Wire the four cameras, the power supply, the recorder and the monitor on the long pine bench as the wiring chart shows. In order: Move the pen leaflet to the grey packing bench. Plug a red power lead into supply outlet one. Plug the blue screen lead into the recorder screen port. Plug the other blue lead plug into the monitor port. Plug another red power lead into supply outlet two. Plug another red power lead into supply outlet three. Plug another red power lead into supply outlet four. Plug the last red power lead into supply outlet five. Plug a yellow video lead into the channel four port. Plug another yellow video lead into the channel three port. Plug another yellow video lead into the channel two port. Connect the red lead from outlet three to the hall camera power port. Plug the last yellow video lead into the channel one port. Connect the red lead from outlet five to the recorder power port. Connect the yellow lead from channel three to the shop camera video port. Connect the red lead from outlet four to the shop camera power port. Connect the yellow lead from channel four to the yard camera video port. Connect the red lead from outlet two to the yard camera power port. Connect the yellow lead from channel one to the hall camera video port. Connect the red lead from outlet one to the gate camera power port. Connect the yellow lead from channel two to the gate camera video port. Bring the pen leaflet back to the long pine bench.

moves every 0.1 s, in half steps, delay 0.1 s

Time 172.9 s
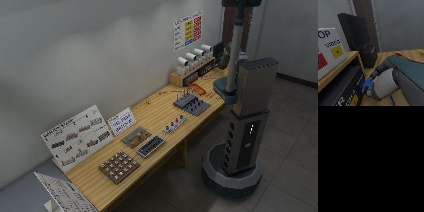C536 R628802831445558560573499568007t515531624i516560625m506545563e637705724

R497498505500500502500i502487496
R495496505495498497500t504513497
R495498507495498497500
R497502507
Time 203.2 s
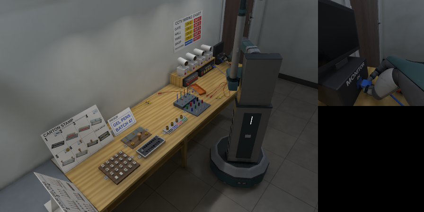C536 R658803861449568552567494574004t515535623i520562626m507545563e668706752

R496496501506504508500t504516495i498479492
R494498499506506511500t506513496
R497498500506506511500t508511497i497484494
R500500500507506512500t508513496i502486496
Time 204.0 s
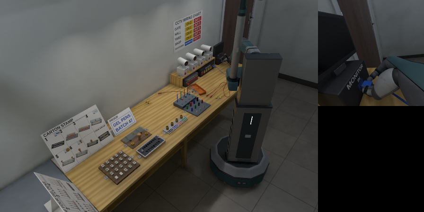C536 R657802861444555561573499568006t516532624i515562626m507545563e668708752

R498498504495498496500
R499498506t504513496i502487496
R499500506
R499500506499500498500
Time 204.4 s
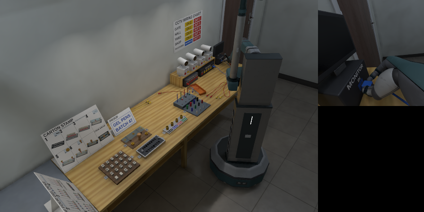C536 R657802861444557560573500568006t516532624i515562626m507545563e668707752

R496500505
hold
hold
hold
Rt505520493i503481493
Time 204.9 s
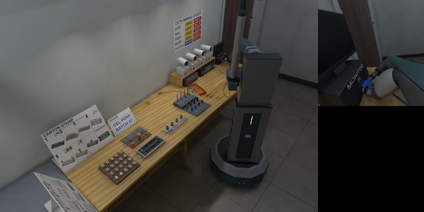C536 R657802861444558559573500569006t515532624i515562626m507545563e668707752

R499500506t506526490i505475490
Ri505474489
R499500508t506526489
hold
R496500508
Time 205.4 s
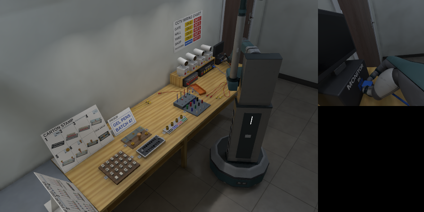C536 R657802861444558559573500569005t515533624i515561626m507545563e668708752

R497498510
R497498510
R496498511
R496498511
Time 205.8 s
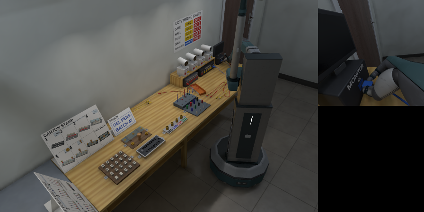C536 R657802861444558559573500569005t515533624i515561626m507545563e667708752

R496498511
R496500511
hold
R496500508502500499500
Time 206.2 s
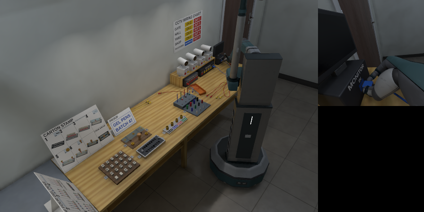C536 R657802862444558559573501569005t514533623i515561626m507545563e667708752

R495500509
hold
R496500508
hold
Rt508529488i505471487
Rt509532486i507469485
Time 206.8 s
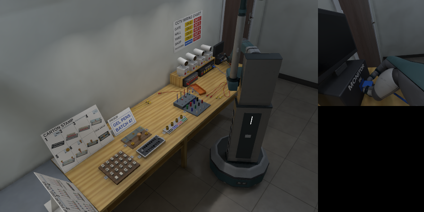C536 R657802862444558559573500569005t514533623i515561626m507545563e667708752

R495500509501500502500i506468485
R493500510498500504500t509533485
R493500510496502505500t509532486
R491500512496502505500
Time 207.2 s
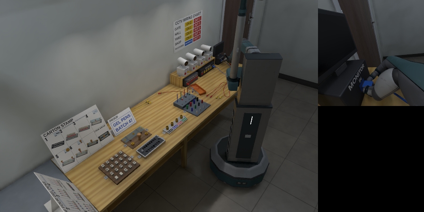C536 R656802862443558559573501568005t514533623i515561626m507545563e667708752

R490500513496502505500
R494498512496502505500
R494498512498502504500
hold
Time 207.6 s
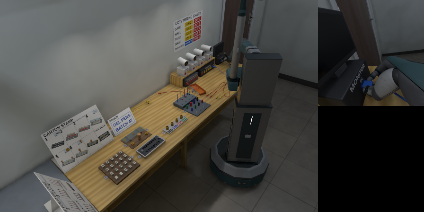C536 R656802863442557558574506567005t514533624i516561626m507545563e667708752

hold
hold
Rt511532485
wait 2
R495498506503498498500t511529488i505472487
R496498505506496495500t511526490i505474489
R498498504507496492500t511523491i504476490
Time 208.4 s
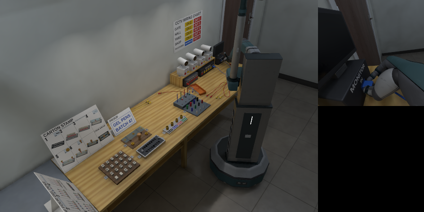C536 R656802863442557558574506567005t514534623i516562626m507545563e667708752

R501498502507496492500t510522492i504478492
R501498502t510521492i504479492
R501498502t508520493
R503498500i503480492
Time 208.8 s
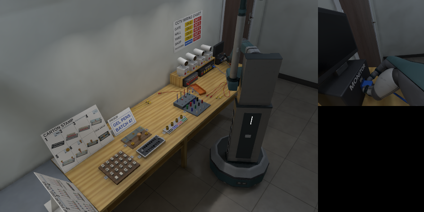C536 R656802862444558559572500569005t516533624i516562626m507545563e667708752

Rt507519494
Ri502480493
hold
Ri503481493
hold
Rt505514495i502485495
Rt502505499i501495499
Rt500499500i500501500
Rt501497500i500503500
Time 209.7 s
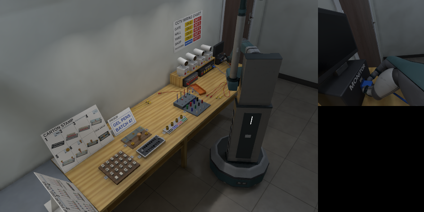C536 R656802862444558559572500569007t516532624i515563626m507545563e667708752

Rt501495500i500505500
Rt501489500i500510499m500499505
R502500499t500491500i500507499m500499504
Rt499495500m499498508
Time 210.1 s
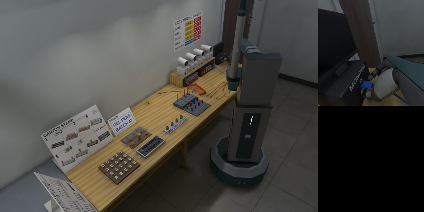C536 R656802862444557559573500569020t516523624i515571625m507544566e667708752

Rm499500506
Rt499501500m499500506
Ri500499500m500500502
Rm500500502
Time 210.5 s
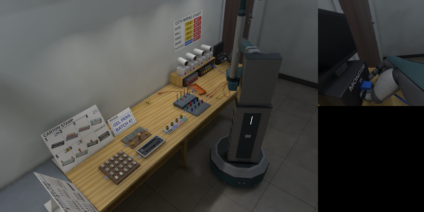C536 R656802862444557559573500569021t515522624i515572625m506543573e667708752

R503498498
R513490487500502500500
R526480472500504500500
R543468447499506498500
R546460425496504495500
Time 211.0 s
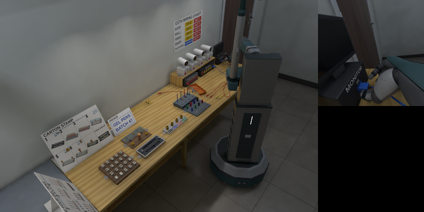C536 R660800859445558560574500568020t515522624i515572625m506543574e669703752

R521466406492496486500
R487478394487486480500
R463486390483480475500
R456488390482476473500
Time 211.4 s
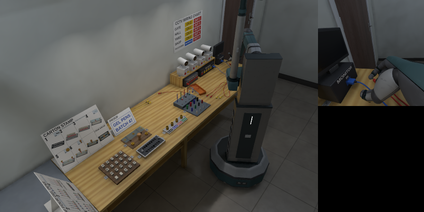C536 R665793840449565556572497569020t515522624i515571625m506543574e671684748

R453490393483474475500
R450492395483472475500
R448494396483470475500
R449494398483470475500
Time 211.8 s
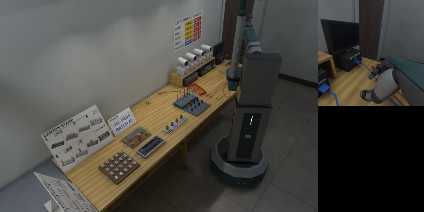C536 R657791816455580539557493582020t515522624i515571625m506543574e667669743

R448494399485468477500
R446494397485466477500
R446494397485464477500
R448494403486464478500
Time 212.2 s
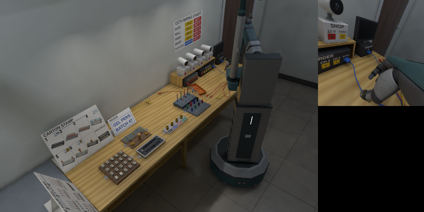C536 R647790793464591520535494593020t515522624i515571625m506543574e661659737

R453496413488466481500
R457498424489468483500
R469498446493476488500
R480498467495486494500
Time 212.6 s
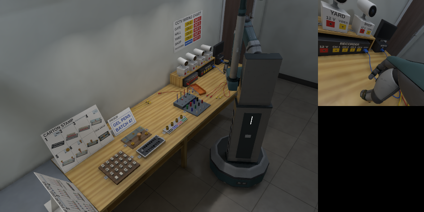C536 R639789773475597505510498599020t515522624i515571625m506543574e655652731

R488500484
hold
hold
hold
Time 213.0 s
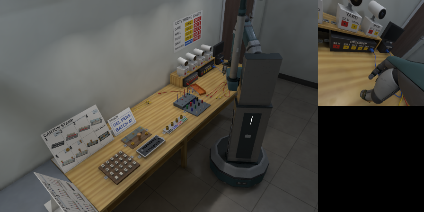C536 R637789769478598501504500600020t515522624i515571625m506543574e653651729

B499500500
B491500501
B476500501
B461500500
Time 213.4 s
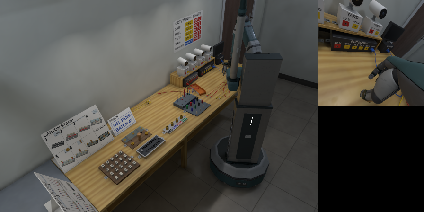C536 R636790767478598501504500600020t515522624i515571625m506543574e653651728

B451500500
B449500500
B454500500
B465500500
